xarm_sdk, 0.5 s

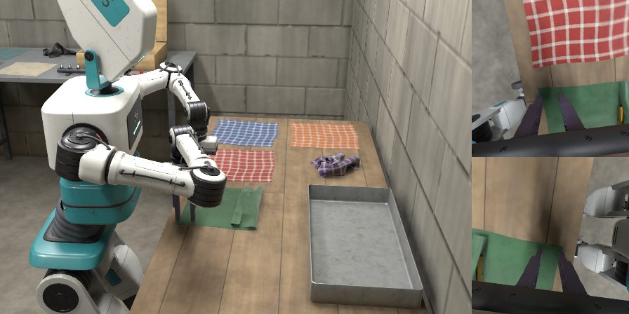R 268 35 19, 0 0 -100, -100 9 0, 35. L 291 250 20, -1 0 -100, 100 -10 -1, 35. Base. Camera 432 -1441 876, -1 91 -41, 100 1 0
right.set_servo_cartesian([267.8, 35.2, 19.2, -179.8, 0.0, -95.4])
right.set_gripper_position(231)
left.set_servo_cartesian([291.2, 249.5, 19.6, -179.7, -0.1, 84.3])
left.set_gripper_position(234)
base.move(0.0, 0.0, 0.0)

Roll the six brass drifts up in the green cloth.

right.set_servo_cartesian([268.3, 35.4, 11.2, -179.8, 0.1, -95.4])
right.set_gripper_position(211)
left.set_servo_cartesian([292.5, 249.3, 11.2, -180.0, -0.1, 84.3])
left.set_gripper_position(214)
base.move(-0.1, 0.0, 0.0)
